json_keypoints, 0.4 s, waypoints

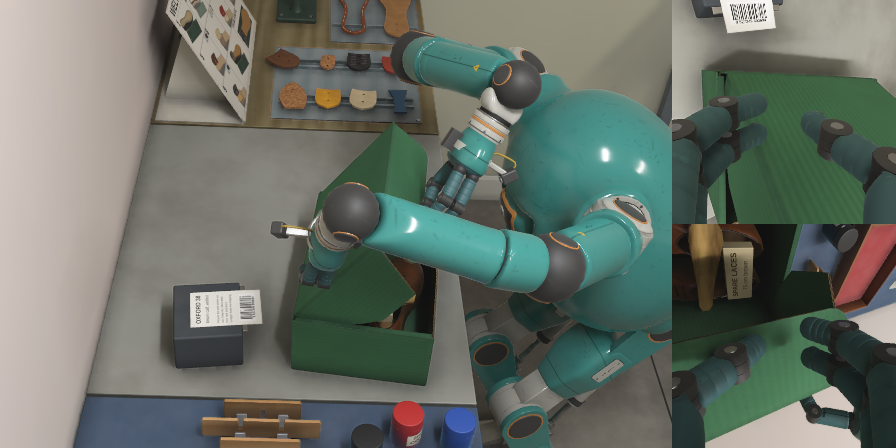R 422 235 275, 57 30 -76, 5 92 40, 23, tips 0 -21 146, 12 19 147, -12 19 147. L 601 266 247, 6 -55 -83, -27 -81 51, 22, tips 0 20 145, 12 -19 147, -12 -19 146. Base. Camera 833 1269 1231, -19 -72 -67, -98 21 5
{"right": {"points": [352.9, 199.1, 366.2, 420.8, 215.5, 266.3, 422.8, 254.8, 283.3], "thumb": [0.0, -21.0, 145.8], "index": [11.5, 18.8, 146.6], "middle": [-11.5, 19.1, 146.8]}, "left": {"points": [594.3, 331.9, 347.4, 595.6, 249.0, 258.1, 607.1, 283.5, 236.3], "thumb": [0.0, 20.3, 145.1], "index": [11.5, -19.4, 147.0], "middle": [-11.5, -19.0, 146.5]}, "base": [0.0, 0.0, 0.000]}

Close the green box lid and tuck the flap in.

{"right": {"points": [354.4, 198.3, 366.2, 422.3, 213.7, 265.9, 424.4, 254.9, 283.8], "thumb": [0.0, -23.6, 146.9], "index": [11.5, 19.2, 146.5], "middle": [-11.5, 19.0, 146.9]}, "left": {"points": [579.1, 246.3, 346.2, 560.3, 178.4, 246.8, 572.2, 214.8, 228.7], "thumb": [0.0, 20.8, 145.6], "index": [11.5, -19.7, 146.7], "middle": [-11.5, -19.2, 146.7]}}
